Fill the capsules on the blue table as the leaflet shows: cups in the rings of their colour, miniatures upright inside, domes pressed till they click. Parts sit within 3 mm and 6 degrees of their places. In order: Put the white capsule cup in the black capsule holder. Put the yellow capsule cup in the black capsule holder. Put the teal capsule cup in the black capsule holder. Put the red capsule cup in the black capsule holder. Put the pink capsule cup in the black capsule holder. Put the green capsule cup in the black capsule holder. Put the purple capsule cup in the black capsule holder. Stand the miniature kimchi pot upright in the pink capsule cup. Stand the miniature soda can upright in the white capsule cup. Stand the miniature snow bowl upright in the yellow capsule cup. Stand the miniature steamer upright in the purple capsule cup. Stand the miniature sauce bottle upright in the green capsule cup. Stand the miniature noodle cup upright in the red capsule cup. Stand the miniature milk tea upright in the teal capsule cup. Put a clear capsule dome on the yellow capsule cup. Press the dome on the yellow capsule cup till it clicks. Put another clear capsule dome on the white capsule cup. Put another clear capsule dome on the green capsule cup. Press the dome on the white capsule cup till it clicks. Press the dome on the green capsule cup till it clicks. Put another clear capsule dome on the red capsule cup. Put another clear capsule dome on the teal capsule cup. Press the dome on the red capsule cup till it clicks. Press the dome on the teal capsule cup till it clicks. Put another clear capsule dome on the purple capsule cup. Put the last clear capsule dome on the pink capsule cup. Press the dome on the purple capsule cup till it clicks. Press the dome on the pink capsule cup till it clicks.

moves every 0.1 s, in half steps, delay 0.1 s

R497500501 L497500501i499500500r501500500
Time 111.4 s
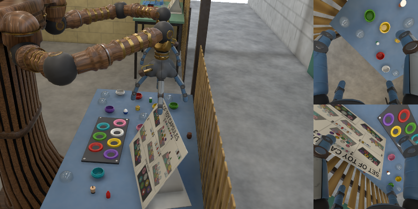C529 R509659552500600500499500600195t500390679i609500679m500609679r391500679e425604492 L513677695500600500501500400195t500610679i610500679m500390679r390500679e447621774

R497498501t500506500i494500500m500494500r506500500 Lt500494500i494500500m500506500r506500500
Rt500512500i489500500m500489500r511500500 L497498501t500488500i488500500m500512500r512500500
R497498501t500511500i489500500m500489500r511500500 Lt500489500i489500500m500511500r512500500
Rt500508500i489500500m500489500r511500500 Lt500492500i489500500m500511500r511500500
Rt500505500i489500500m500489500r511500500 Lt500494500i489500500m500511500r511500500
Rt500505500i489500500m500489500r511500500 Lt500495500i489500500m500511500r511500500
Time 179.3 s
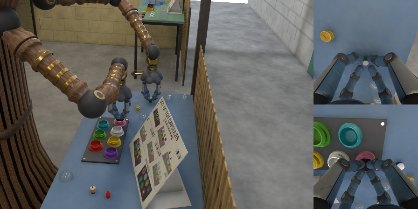C529 R460719616500600500573500568016t500482679i517500678m500518678r483500678e445647512 L501727682500600500432500573021t500520679i521500679m500479679r479500679e444596744

R497462444t500498500i503500501m500503501r497500501 Lt500495500i494500500m500505500r506500500
R496472417t500494499i506500500m500506500r494500500e477478424 L498500499t500495500i494500500m500506500r506500500
R498486397t500495500i506500500e466476408 L498500499t500499499i498500499m500502499r501500499
R501494389m500504500e454478405 Lt500496497i493500496m500506496r505500496
R500498388t500499500e447478408 Lt500494496i490500494m500509494r508500495
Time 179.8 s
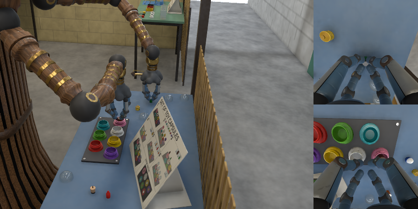C529 R460712595500600500573499568027t500477679i523500679m500523678r477500678e437642491 L501727682500600500432500573014t500516680i516500680m500483680r483500680e444596745

R499502390e443474410 Li491500495
R499504390 L497498501m500508496
R499502390 L498484499
R499502390 L496466495e502476501
R501502389 L488446479e507458497
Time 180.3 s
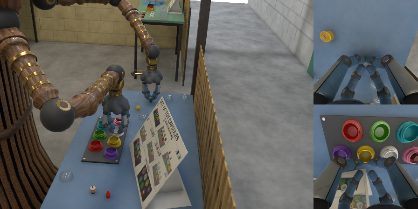C529 R461712565500600501573499569028t500476679i524500679m500524679r476500678e418634466 L501725682501600500432500573012t500515679i515500679m500484679r484500679e443593745

R499504390 L478434458
R499504390e431462442 L469440432
R500502391e432458448 L460456414
R500504391e433462453 L454474405
R500504388 L451484403
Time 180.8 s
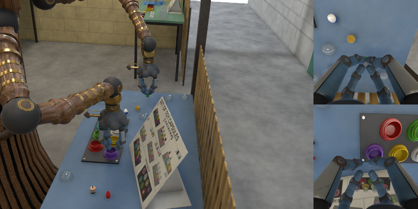C529 R461713534500600500573500569028t500476679i524500679m500524679r476500678e397625450 L494710665501600500432500573012t500515679i515500679m500484679r484500679e448584740

R499502390 L452488401e537506450
R499502392 L452492401e540508445
R500502391 L453494402499500502500
R499502392 L452494401e539516437
R499502400 L452492401e540512428
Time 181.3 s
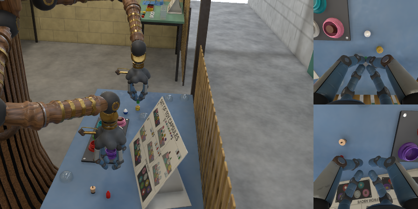C529 R461714503500600500573500569028t500476679i524500679m500524679r476500678e379616442 L481708638500600500431500573012t500515679i515500679m500484679r484500679e459587724

R498502411 L451494403e537520426
R498502436 L452496404e535520422
R499502463 L452500404
R499500484 L453506402
L454516408e524534412
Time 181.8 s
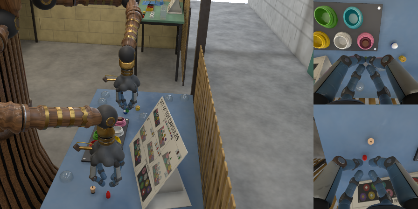C529 R461715484500600500573500569028t500476679i524500679m500524679r476500678e372613440 L468707610500600500431500573012t500515679i515500679m500484679r484500679e469594702

L458534420e518540415
L467550436e510546429
R498498503 L481556465e502544455
L492552490e497536483
L498536503
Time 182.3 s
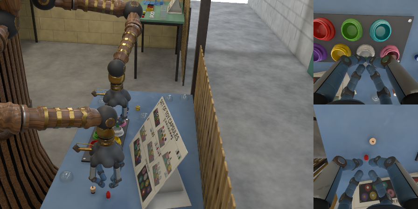C529 R461714484500600500573500568028t500476679i524500679m500524679r476500678e373613440 L460718592500600501431499573012t500515679i515500679m500484679r484500679e471604685

L498520503
L499506502
L499502502
hold
hold
